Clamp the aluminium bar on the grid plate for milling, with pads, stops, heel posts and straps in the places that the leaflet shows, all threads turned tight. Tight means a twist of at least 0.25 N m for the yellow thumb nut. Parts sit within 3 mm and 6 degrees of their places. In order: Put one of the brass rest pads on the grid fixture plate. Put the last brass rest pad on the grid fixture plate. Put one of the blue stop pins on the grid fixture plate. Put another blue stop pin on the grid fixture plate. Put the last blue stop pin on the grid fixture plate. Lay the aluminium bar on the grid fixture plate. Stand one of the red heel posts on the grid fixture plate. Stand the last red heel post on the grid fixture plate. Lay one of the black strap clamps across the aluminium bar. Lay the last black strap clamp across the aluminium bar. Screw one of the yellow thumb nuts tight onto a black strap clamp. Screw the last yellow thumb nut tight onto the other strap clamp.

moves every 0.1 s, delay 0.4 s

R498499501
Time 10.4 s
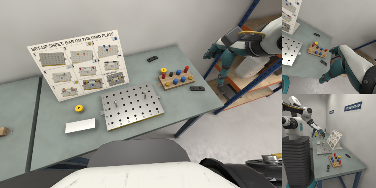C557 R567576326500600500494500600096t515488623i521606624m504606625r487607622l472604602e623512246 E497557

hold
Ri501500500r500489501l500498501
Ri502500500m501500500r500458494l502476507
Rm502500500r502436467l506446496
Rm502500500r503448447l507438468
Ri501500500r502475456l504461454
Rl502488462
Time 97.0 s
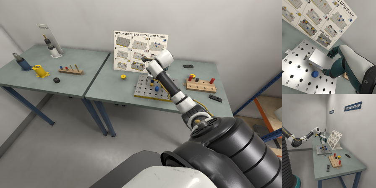C550 R535637405500600500519500598044t515516625i524575625m506575625r490543556l478542551e563615311 E465550

R500521500
R500517499
R499512498
R500506498
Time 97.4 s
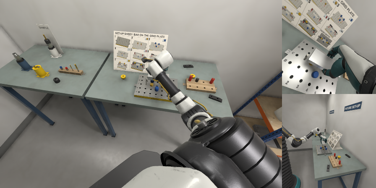C550 R534639406500600500518500598044t515516625i524575625m506575625r490543556l478542551e563615311 E465550

R500501498
R500499498
hold
hold
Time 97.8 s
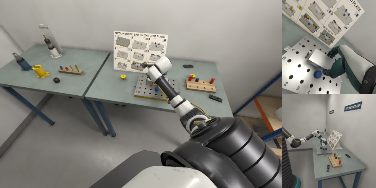C550 R534647406500600500518500598044t515516625i524575625m506575625r490543556l478542551e561617309 E465550

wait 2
R499498499
R499500499
R499502499
R500502498
R500503498
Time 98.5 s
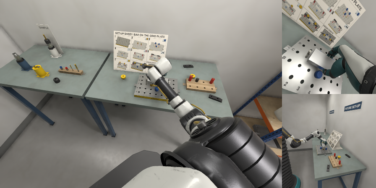C550 R535648406500600500518500598044t515516625i524575625m506575625r490543556l478542551e561618308 E465550

R500502498
R499502499501500500500
R499502499
R499503498
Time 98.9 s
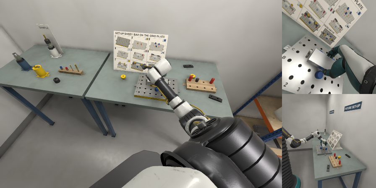C550 R534650406500600500518500598044t515516625i524575625m506575625r490543556l478542551e560618308 E465550

R500502498
hold
hold
R500499499t500523495i499488498m500489497
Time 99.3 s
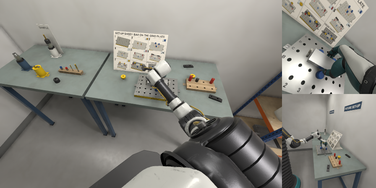C550 R534652406500600500518500598044t515516625i524575625m506575625r490543556l478542551e560619307 E465550

R500498499t500508499i500496499m500496499
Rt500499500i500501500m500501500
Rt500497500i500503500m500503500
Rt500495500i500505500m500505500
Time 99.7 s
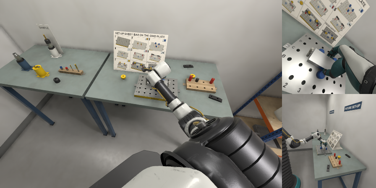C550 R534654406500600500518500598044t515516625i524575625m506575625r490543556l478542551e560619307 E465550

Rt500489500i500513500m500513500r500498503l501498502
Rt500491500i500510500m500509500r500499503l500499503
Rt500495500i500506500r500498506l501498506
Rt500500499r500499503l500499504
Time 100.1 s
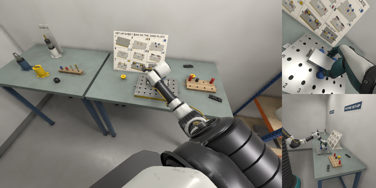C550 R534654406500600500518500598049t515513625i524577625m507578625r490543556l478542551e560619307 E465550

R500491499t500512500i500489500m500488500r500498507l501499506
R502478499500501500500t500512500r500499505
R512467502500502500500t500512500i500489500m500488500
R529464506500504500500t500510500
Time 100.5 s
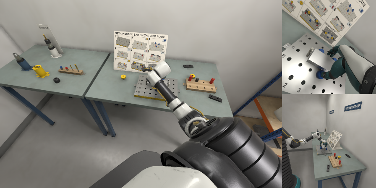C550 R534654406500600500518500598068t515504625i524588626m507587625r490541561l478540555e560619307 E465550

R547471510500505500500t500503500i500494500m500495500
R559481513500505500500t500502500
R565492515499505500500t500501500i500498500
R566498515500506500500t500508499i499496499m500496499r500500498l500500498
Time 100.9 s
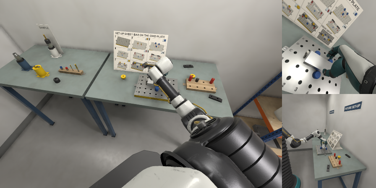C550 R538645407500600501519499598044t515517624i524576626m507575626r490540566l479539560e563617309 E465550

R566503515500506500500t500502500i500498500m500499500r500500499l500500499
R566506514500506499500i500499500m500501500r500500501
R562509514500506499500i500502500r500500501l500500501
R555510512501505500500
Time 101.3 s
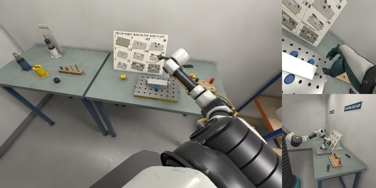C550 R561640413500600500526500596036t515521625i524572626m507571626r490540566l479539560e580604313 E465550

R545510510501504500500i500501500
R534509507
R520509504500502499500
R508508501
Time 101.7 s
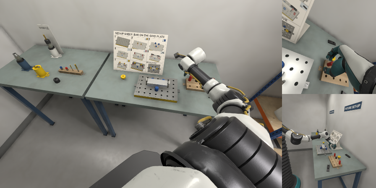C550 R586643419500600499534501594033t515523624i523571625m507571625r490540566l478539559e588594314 E465550

R501505499
hold
R499499498
hold
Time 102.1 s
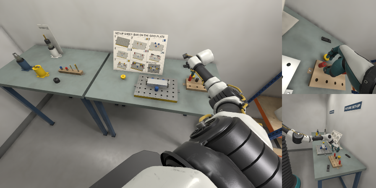C550 R599647422500600500537500593034t515522624i524571625m507571625r490540566l478539560e585594317 E465550

hold
hold
R499498498
R499499498
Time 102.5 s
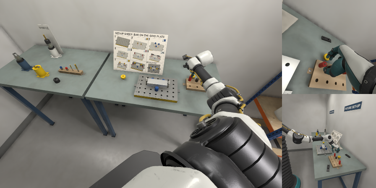C550 R599649422500600500538500593034t515522624i524571625m507571625r490540566l478539560e584595318 E465550

R499506498
R498515497
R498522497500499500500
R498524498
R499519499
R499514498
R499506498
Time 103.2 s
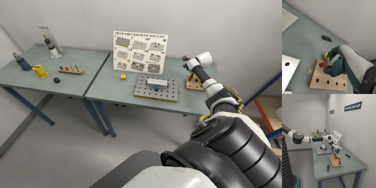C550 R599650422500600500538500593034t515522624i524571625m507571625r490540566l478539560e582596318 E465550

hold
hold
hold
hold
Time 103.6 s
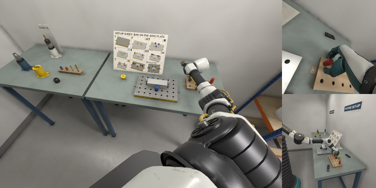C550 R599660422500600499537500593034t515522624i524571625m507571625r490540566l478539560e577599319 E465550

hold
R498498497
hold
R499497497
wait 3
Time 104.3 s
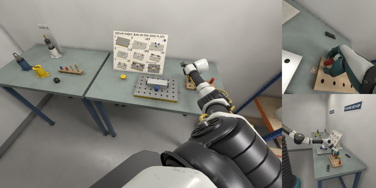C550 R598661422500600500537500593034t515522624i524571625m507571625r490540566l478539560e577600319 E465550

Rt500506500i500495500m500495500
hold
Ri500495500m500495500
Rt500505500i500495500m500494500
Rt500504500i500495500m500495500
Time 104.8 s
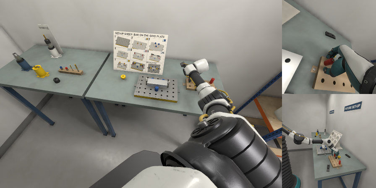C550 R598661421500600500537500593034t515522624i524571625m507571625r490540566l478539560e577600319 E465550

R499498498t500504500i500495500m500494500
Rt500505500i500495500m500494500
Rt500501500i500499500m500499500
Rt500509498i499497499m499496498r500500499l501500499
